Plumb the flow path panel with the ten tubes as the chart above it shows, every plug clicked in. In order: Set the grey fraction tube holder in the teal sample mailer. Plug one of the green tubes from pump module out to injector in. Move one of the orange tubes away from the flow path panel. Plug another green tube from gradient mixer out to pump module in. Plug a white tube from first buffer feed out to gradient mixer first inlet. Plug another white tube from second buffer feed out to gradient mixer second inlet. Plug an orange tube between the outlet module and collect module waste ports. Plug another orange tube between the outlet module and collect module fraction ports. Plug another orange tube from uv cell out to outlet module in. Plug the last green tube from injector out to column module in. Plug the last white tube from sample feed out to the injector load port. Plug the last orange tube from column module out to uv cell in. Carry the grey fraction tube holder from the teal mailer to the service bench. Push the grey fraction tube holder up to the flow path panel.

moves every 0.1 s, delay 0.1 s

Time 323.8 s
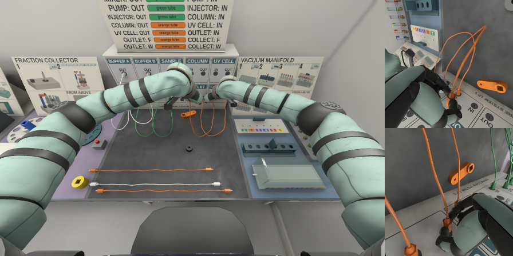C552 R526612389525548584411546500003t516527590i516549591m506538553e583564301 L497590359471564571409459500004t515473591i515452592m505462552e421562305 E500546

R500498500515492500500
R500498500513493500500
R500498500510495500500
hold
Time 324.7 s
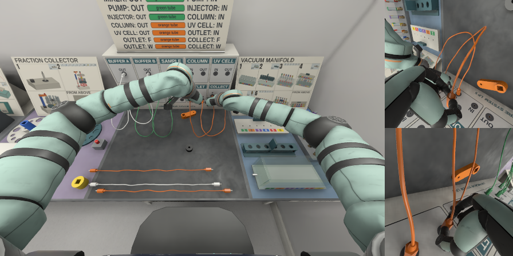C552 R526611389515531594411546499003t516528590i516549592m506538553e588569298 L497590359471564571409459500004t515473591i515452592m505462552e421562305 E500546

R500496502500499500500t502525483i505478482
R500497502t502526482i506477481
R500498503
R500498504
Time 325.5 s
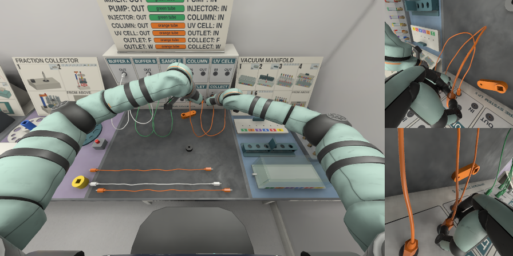C552 R526611391516530594414550499003t517528591i515549591m506538553e586567300 L497590360471564571409459500004t515473591i515452592m505462552e421562306 E500546

R500499506500500482500
R500499506501500481500
R500499506501501481500
R501499506500501483500
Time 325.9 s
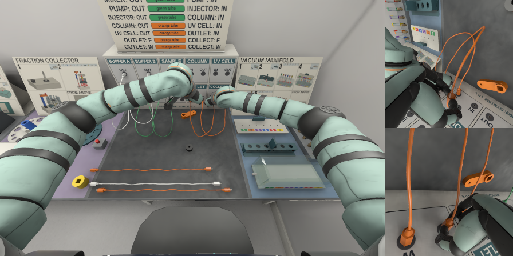C552 R526611391525523594433574499003t517528591i515549591m506538553e581564303 L497590360471564571409459500004t515473591i515452592m505462552e422562306 E500546

R501499506500500489500
hold
hold
R500498502t501520487i504481487
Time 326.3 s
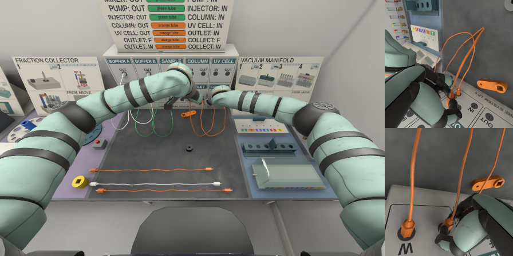C552 R526611391526522594438578499003t517528591i515549591m506538553e578563304 L497590360471564571409459500004t515473591i515452592m505462552e422562306 E500546

R500498501t500508497i501493497
R500498500t500499500i500501500
R500498499t500498500
R499497494t500497500i500502500
R498495486t500497500i500503500
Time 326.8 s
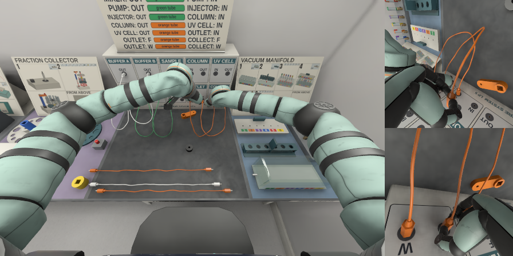C552 R526611390526522594438578499005t518526591i515550592m506538553e579562303 L497591359471564571409459500004t515473591i515452592m505462552e422562305 E500546

R496488476t499494501i499506500m500500501
R493481469499501501500t498495500i499507500m500499505
R497478468496504505500t497497500i499505500m500500505
R504479470492507508500m500500505
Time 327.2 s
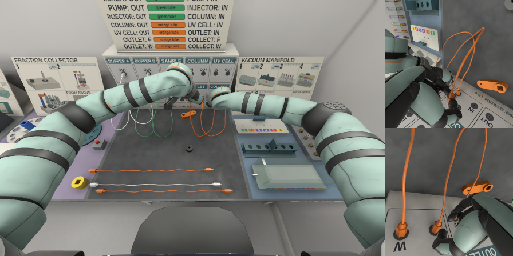C552 R524605378528525593435576499014t516521591i514557592m506537557e585559301 L497590359471564571409459500004t515473591i515452592m505462552e421562305 E500546

R509482474490508511500m500500505e516484495
R511485478490509512500
R513487480490509512500m500500503
R513488481490509512500
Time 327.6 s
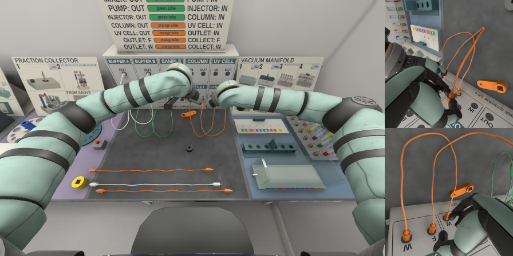C552 R528600369533541585424565497014t515521591i514558592m506537561e594554298 L497591359471564571409459500004t515473591i515452592m505462552e421562305 E500546

R513488482490509512500 L501498499
R512488483490508511500 L504499499
R509490486492506508500 L513500500
R506493490495505506500 L520503503499500500500
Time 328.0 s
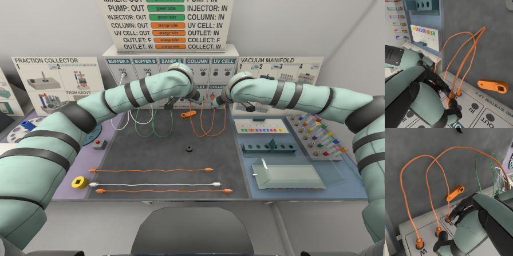C552 R534595361534559573414550499014t514521591i514558592m506537562e600550294 L499591360471564571409459500004t515473591i515452592m505462552e424562306 E500546

R504496494497503504500 L518513516
R502497497 L512524530t501492497i502508496
L504530537t501490496i502509495
L500529537501501500500t501488495i502511494
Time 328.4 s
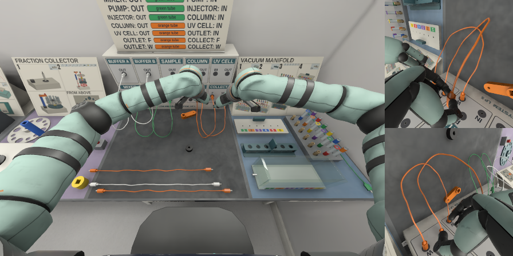C552 R535595359533562571412547500014t514521591i514558592m506537562e602549293 L505601371470565570409458500004t515473591i517452592m505462552e434566306 E500546

L499522533t501487494i501512493
L498513528t501486492i502513491
L499505519t501484491i503514490
L499500510
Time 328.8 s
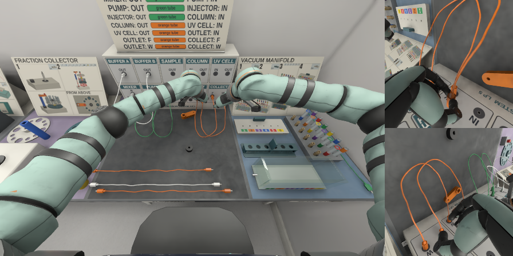C552 R535595359533562571412547500014t514521591i514558592m506537562e602549292 L505608383471565570409458501004t515473591i515452592m505462552e444567306 E500546

Lt501486493i502513492
L498498500t501491496i501509495
Lt500493497i500507496
hold
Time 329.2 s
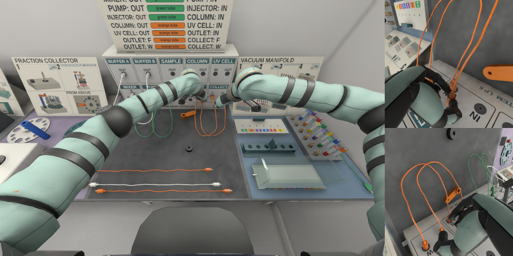C552 R535595359533562571412547500014t514521591i514558592m506537562e602549292 L505608385471565571409458501004t515473591i515452592m505462552e445567306 E500546

hold
L499498499
L498498501
L498498501
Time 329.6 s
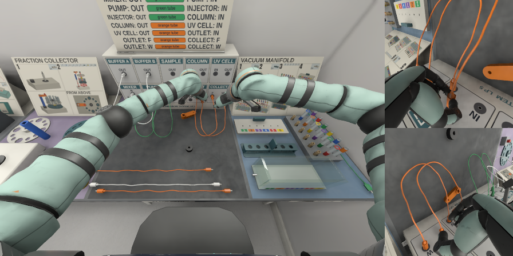C552 R535595359533562571412547500014t514521591i514558592m506537562e602549292 L505608386471565571409458501004t515473591i515452592m505462552e445567306 E500546

L499498500
L499498501
L499498501
L499498501
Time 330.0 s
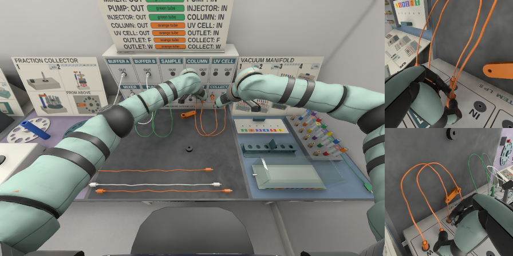C552 R535595359533562571412547500014t514521591i514558592m506537562e602549292 L505608387471564571409458501004t515473591i515452592m505462552e446566306 E500546

L499498502
L499498502t501491496
L499497502501500500500t501490495i502509495
L499498502504502500500t500488494i502510494
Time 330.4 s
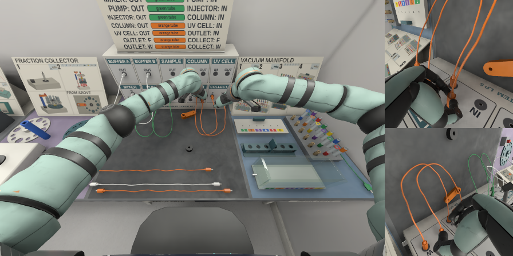C552 R535594359533562571412547500014t514521591i514558592m506537562e602549293 L505608388471564571409458501004t516473591i515452591m505462552e447566306 E500546

L498499501509504500500t500487493i503512493
L497499500513505500500t500485492i503513492
L497500500515506500500t500484491i503514491
R499499499 L498499500516507500500
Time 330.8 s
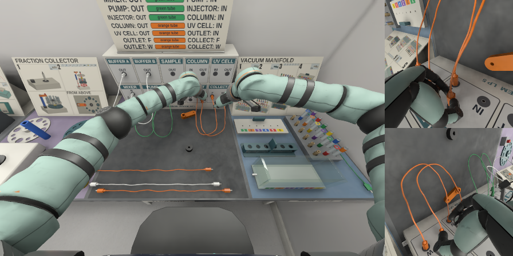C552 R535595359533562571412547500014t514521591i514558592m506537562e602549293 L505607388476553581409458500004t517473591i515452591m505462552e440570306 E500546

L498499500515508500500
L498499500513507500500
L498499500511505500500
L499499500507503500500
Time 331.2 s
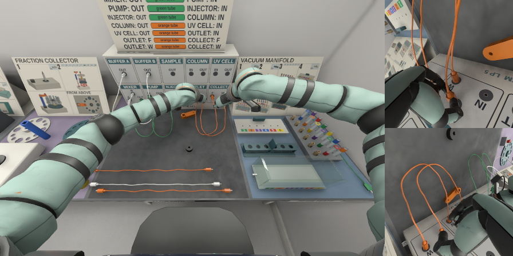C552 R535595359533562571412547500014t514521591i514558592m506537562e602549293 L506607388485535592409458501003t517473590i516452591m505462552e435575304 E500546

L499498500
hold
hold
L499498500500501500500t499482490i503517489m500500501
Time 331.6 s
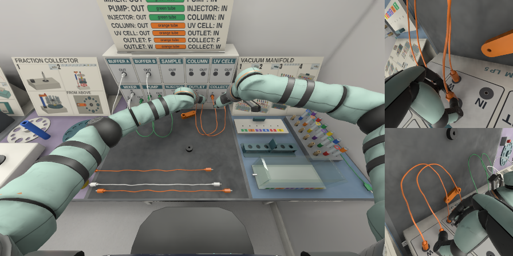C552 R535595359533562571412547500014t514521591i514558592m506537562e602549293 L505607388486531594409458501003t517473590i516452591m505462552e434575303 E500546

L498498501499502500500t500476484i505522483
Lt500475483i505522482
L498498503t500474482i505523481
Lt501474482
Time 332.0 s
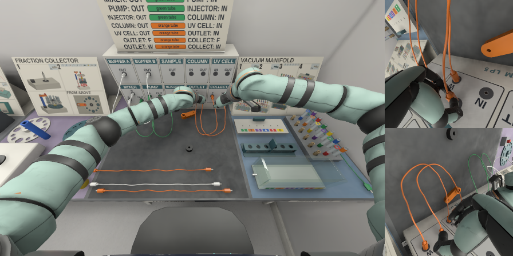C552 R535595359533562571412547500014t514521591i514558592m506537562e602549293 L505607389488532594409458503003t517473591i516452591m505462553e434575304 E500546

L498498504
L498499505
L498499506501500501500
L498499506501500507500
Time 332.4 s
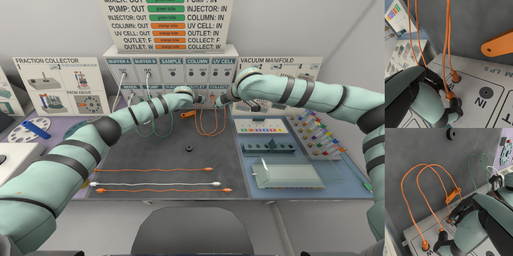C552 R535595360533562571412547500014t514521591i514558592m506537562e602549294 L505607390488532594410456503003t517472591i516452591m505462553e434574305 E500546

L498500506500500515500
L498500506500500518500
L498500506500500519500
L498500506500500519500
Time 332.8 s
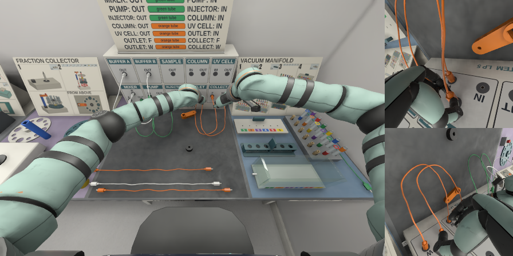C552 R535595360533562571412547500014t514521591i514558592m506537562e602549294 L505607390480527594425434503003t517472591i516452591m505462553e440570306 E500546

L498500506500499517500
L498499504500499511500
hold
hold
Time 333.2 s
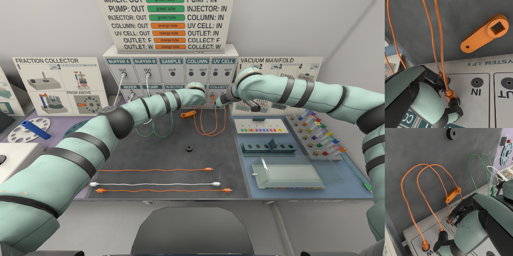C552 R535595360533562571412547500014t514521591i514558592m506537562e602549293 L505608390476524594434425502003t517472591i516452591m505462553e445567306 E500546

hold
L499499500
hold
hold
hold
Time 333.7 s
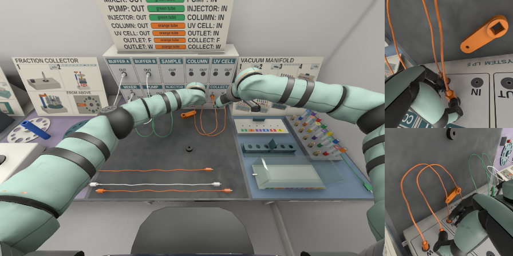C552 R535595359533562571412547500014t514521591i514558592m506537562e602549293 L505608390476524594434425502003t517473591i516452592m505462553e445567306 E500546

L499498499
hold
hold
hold
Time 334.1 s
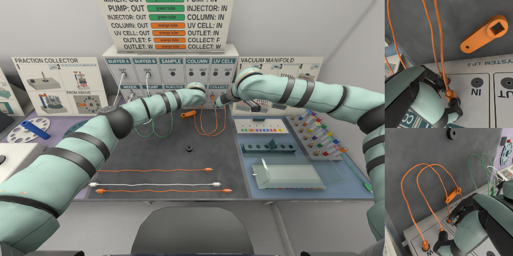C552 R535595359533562571412547500014t514521591i514558592m506537562e602549293 L505607390476524594434425502003t517472591i516452592m505462553e445567306 E500546

L499498498
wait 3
Lt501478485i504520485
Lt500491495i501509495
Lt500501500i500499500
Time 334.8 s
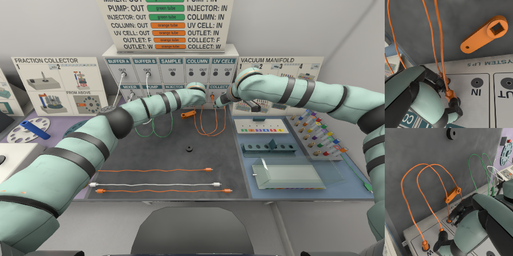C552 R535595359533562571412547500014t514521591i514558592m506537562e602549292 L505607389476524594434425502003t517472591i515452592m505462553e445567306 E500546

L499498499
Lt500502500i500498500
Lt500503500i500498500
Lt499505500i499495500m500500501
Lt498504500i499494500m500501504
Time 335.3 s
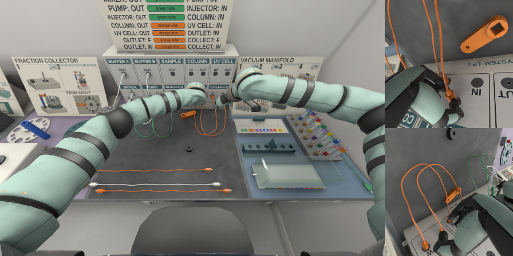C552 R535595359533562571412547500014t514521591i514558592m506537562e602549292 L505607390476524594434425502007t517475591i515449592m505462553e445567306 E500546

Lt498501500i500496500m500501506
Li500499500m500501506
Lt499499499m500500505
hold
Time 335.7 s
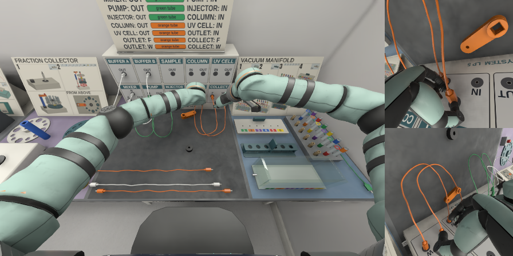C552 R535595359533562571412547500014t514521591i514558592m506537562e602549292 L505607390476524594434425502011t515477591i515445592m505464560e445567306 E500546

hold
L498499500500500499500m500500501
L498499501500500497500
L498498499500500495500
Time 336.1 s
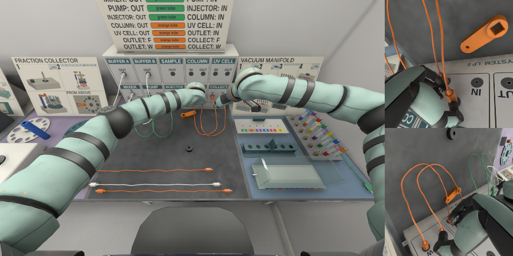C552 R535595359533562571412547500014t514521591i514558592m506537562e602549292 L505608390476524594433426502010t515477590i515445592m505464562e444567306 E500546

L498498496500500493500
L499498494501500490500
L498498492501499487500
L498498491501499485500
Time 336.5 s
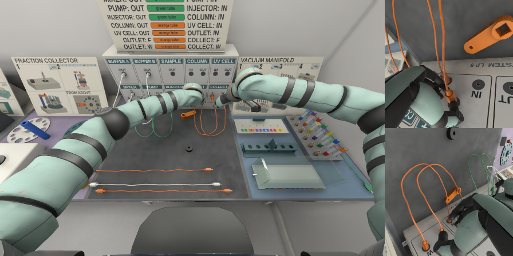C552 R535595359533562571412547500014t514521591i514558592m506537562e602549292 L505607389479527594424435502010t515477590i515445592m505464562e439570305 E500546

L498499492501500485500
L499499492501500487500
L499499493501499489500
L499499495500500492500
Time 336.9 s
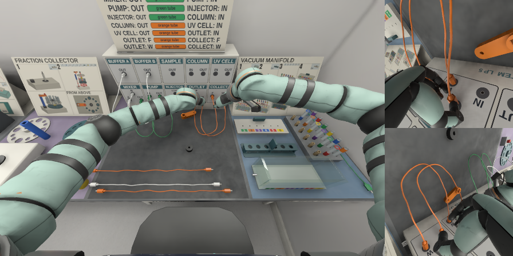C552 R535595359533562571412547500014t514521591i514558592m506537562e602549292 L505608385485530594411454500010t515477590i515445592m505464562e432576303 E500546

L499498497500500495500
hold
hold
hold
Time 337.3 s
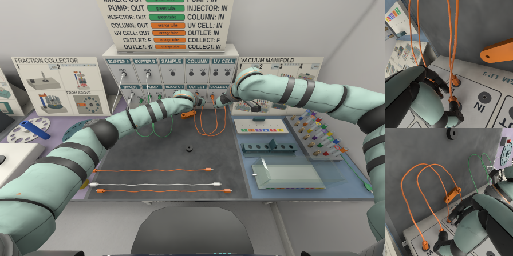C552 R535595359533562571412547500014t514521591i514558592m506537562e602549292 L505608385486531594409458500010t515477590i515445592m505464562e431577302 E500546

L499499499t500495501i501505500
L499500499
Lt500496500i501505500
Li500503500
L499498499t500499500
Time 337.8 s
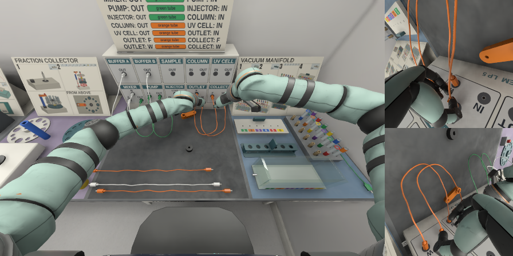C552 R535595359533562571412547500014t514521591i514558592m506537562e602549292 L504608385486531594409458500002t515472591i516451592m505464562e431577302 E500546

L499498500t500499500
L499498501t500501499i500502499
L500498502t500499500i500500499
L500497501
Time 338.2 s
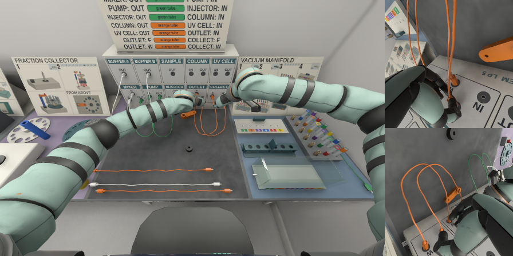C552 R535595359533562571412547500014t514521591i514558592m506537562e602549293 L505608386486531594409458500001t516471590i516452591m505464562e432577303 E500546

L500496501
Lt499499501
L500498502t498500501
L499499503i500500501
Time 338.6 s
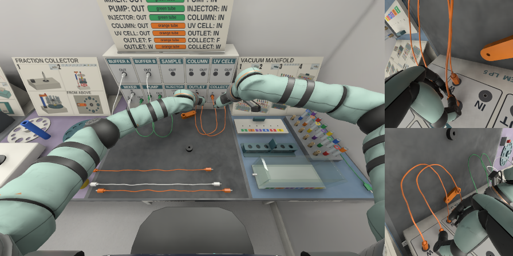C552 R535595359533562571412547500014t514521591i514558592m506537562e602549293 L505607386486531594409458500000t516469589i515451591m505464562e432576303 E500546

L498499504
L498499505
L498500506t497502502i499499501
hold
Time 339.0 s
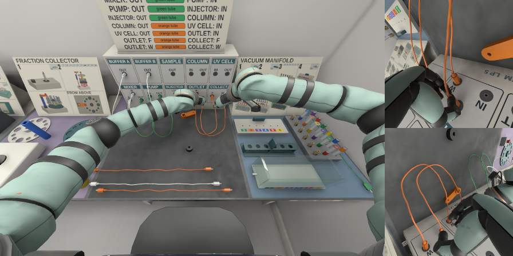C552 R535594360533562571412547500014t514521591i514558592m506537562e602549294 L505607387486531594409458500000t515469589i515451591m505464562e433576304 E500546

L497500506500500500500t497502503
hold
Lt498503504
Lt498504504
L497500506t499503503i500500501
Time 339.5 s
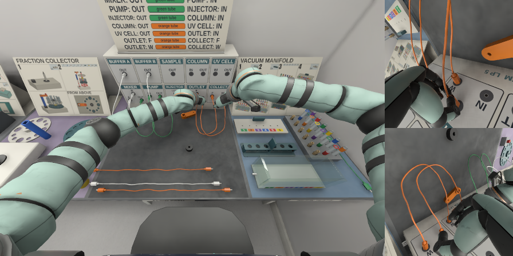C552 R535595360533562571412547500014t514521591i514558592m506537562e602549294 L505607387486531594409459501000t515469589i515450591m505464562e433576304 E500546

Lt500499500i501503499m500500499
L496500506t500496498i501506497m500500497
Lt500494498i501507497
L496499506t500493498i501508497m500500497
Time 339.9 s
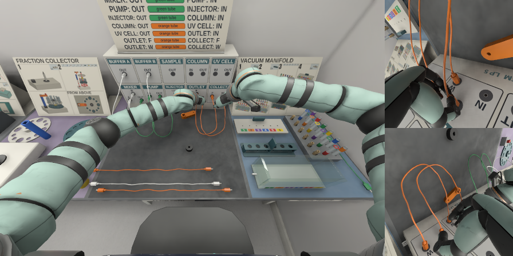C552 R535595360533562571412547500014t514521591i514558592m506537562e602549294 L505607387487531594409458501000t515469588i515451590m505464559e432576304 E500546

L496499508t501491497i502510496m500500497
L496500509t501490496i502510495
L495501509m500500497
L495501510
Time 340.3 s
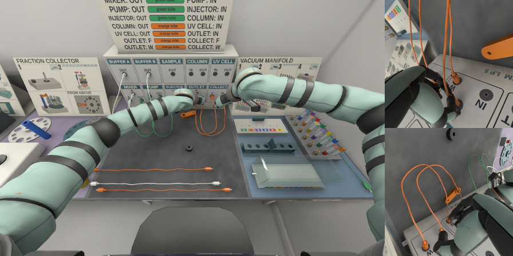C552 R535594360533562571412547500014t514521591i514558592m506537562e602549294 L505607388487531594409459501000t515469588i516451590m505463557e432576305 E500546

R499500502499500500500 L495501511t501490496i501511495m500500498
L495501512t501488496i502513494m500500498
L495501513t501486494i502515492
L495501512t501485493i503516492m500499498
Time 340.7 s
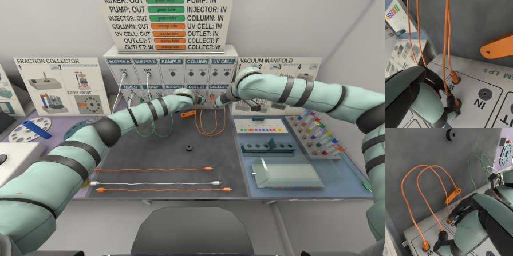C552 R535595360533563570412547500014t514521591i514558592m506537562e602549295 L505607389487531594409459501000t516469588i516451590m506463554e433575305 E500546

L495500511t501486493i503515492
L496501511
R499500502
L496501511t501484492i502516492
Lt502483492i503517492
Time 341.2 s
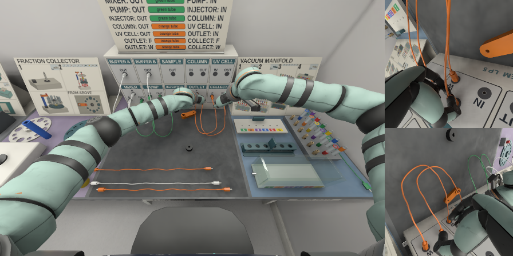C551 R535594360533563570412547500014t514521591i514558592m506537562e601549295 L505607390487531594409459501000t516469588i516451589m505462553e433575306 E500546

R499500502500501500500 L496501510t501487494i502513494
R499501501500502500500 L497501507500499500500t500495498i500505498
R499502500500503501500 L498500504t500501500i500499500
R498503497501505501500 L499499502t500501500
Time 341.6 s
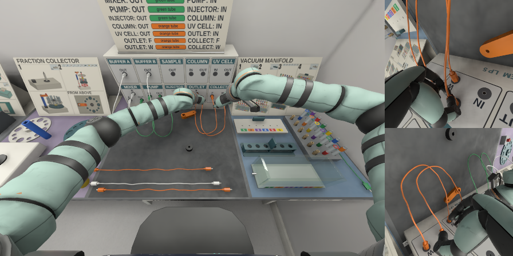C552 R535595359535563570411546502014t514521591i514558592m506537562e601549294 L505607389487531594409459501000t516470587i516451589m505462553e433575304 E500546

R498502494501507501500 L499498498t500502501i500497501
R498502490502509502500 L500497493t500503501i500496501
R497503488503511502500 L500495487t499506502i499494501m500500501
R497504487502512502500 L501487478500500500500t499506502i499495501m500501505
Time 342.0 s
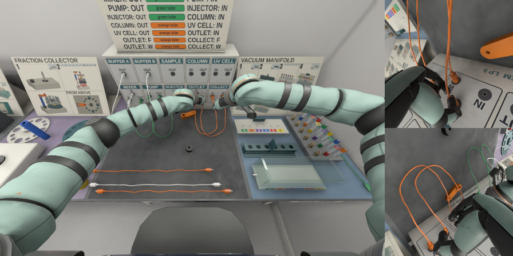C552 R534597355543562566412544516014t514521591i514558592m506537562e601551293 L505607385486531594409458500006t516473588i516447589m505462553e431576302 E500546

R497504487502513502500 L501481472498499500500t499505502i499496502m500500505
R497505487503513502500 L493482470495495500500t499504501m500500505
R496505488503513502500 L485485471493490500500i499498501m500500505
R497505489502513502500 L479489476491487500500
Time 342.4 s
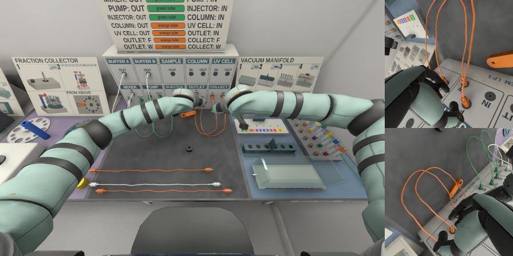C552 R533600349554561558416539537014t514521591i514558592m506537562e599553295 L501600372477538589409458495013t515479590i514443591m505463560e425576302 E500546

R498504490502512502500 L476493480489486500500m500500503
R498504490502511502500 L476494483488485501500
R497504490502510502500 L476495484488485502500
R498504490502510502500 L476495485488486503500
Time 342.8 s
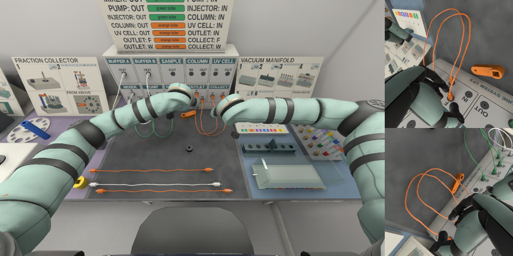C552 R533602346560561551421536550014t514521591i514558592m506537562e595556297 L491598365461551577412456484014t514479590i514442591m505463562e422575301 E500546

R498504491502510502500 L476495485488486503500
R498505490501510501500 L476496485489486504500
R498505489501511501500 L476497485489485504500
R497505489502511502500 L474497484490484504500
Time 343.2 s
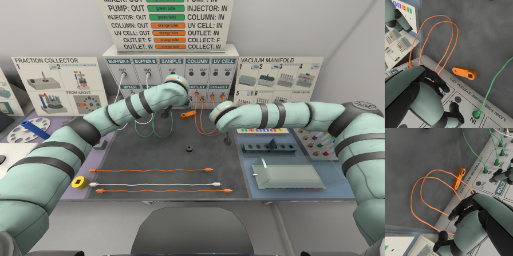C552 R532605341566562542429533563014t514521591i514558592m506537562e592558298 L480598358444559558419448475014t514479590i514442591m505463562e420572302 E500546

R498506489503511502500 L472498483492484505500
R498506488502512502500 L471500482494483505500
R498507488502513502500 L469502481496483504500
R497508488503513502500 L468506480499483503500
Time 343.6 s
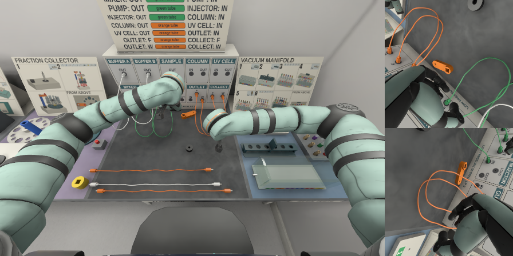C552 R532609336572563530443527578014t514521591i514558592m506537562e587562300 L465598349427559535431440459014t514479590i514442591m505463562e415569302 E500546

R497508487503513502500 L467508480502482502500
R498507487502512502500 L467510480505483501500
R498507487502512502500 L468511480507484500500
R498508488502512503500 L470512480509484499500
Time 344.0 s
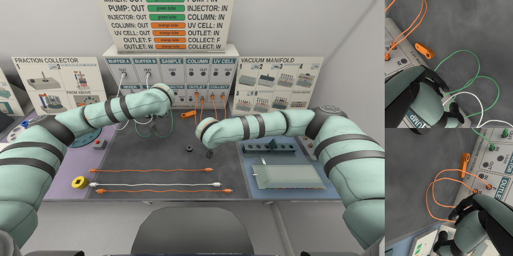C552 R531613330574564519458523588014t514521591i514558592m506537562e582564302 L450604341420556521445444438014t514479590i514442591m505463562e404568297 E500546

R498508489502511502500 L471513481510485499500
R498507489502510502500e486491506 L471514481511486498500
R499507489502510502500e485485507 L471514482511486496500
R499507489502510502500e486488506 L472514482511487496500
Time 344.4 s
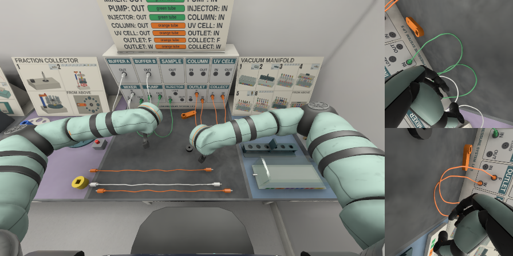C552 R530617326575566509471519594014t514521591i514558592m506537562e576561304 L437610333419558513458459419014t514479590i514442591m505463562e394570289 E500546

R499507489501510502500e485488505 L472515481511487496500
R499507489501510502500e483486505 L471515481511487495500
R499507489502510502500e484490504 L470514481510487494500
R499508488502510502500 L469515480509486494500
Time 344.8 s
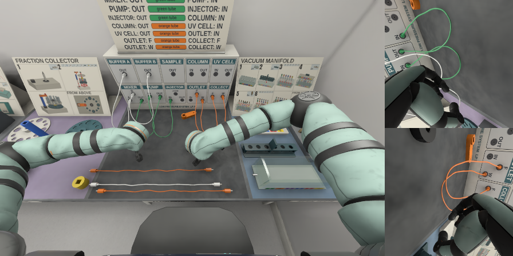C552 R530622321573568500486515598014t514521591i514558592m506537562e569555307 L424618325423563507473476407014t514479590i514442591m505463562e383573278 E500546

R499508489502510502500 L469514480508486494500
R500507490501509502500 L470513481507487494500
R500506491501508502500 L472512482505487495500
R500504493501506501500 L480508486502490497500
